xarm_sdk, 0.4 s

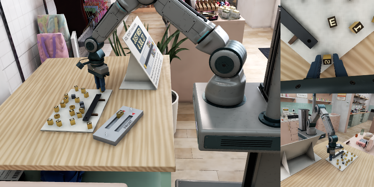R 608 -179 34, 0 0 -100, 77 -64 0, 26. Base. Camera 253 916 629, 13 -86 -49, -99 -11 -6
arm.set_servo_cartesian([608.4, -179.2, 33.9, -179.9, -0.3, 50.0])
arm.set_gripper_position(200)
base.move(0.0, 0.0, 0.0)

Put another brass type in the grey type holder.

arm.set_servo_cartesian([608.1, -179.9, 32.7, -179.9, -0.3, 50.1])
arm.set_gripper_position(77)
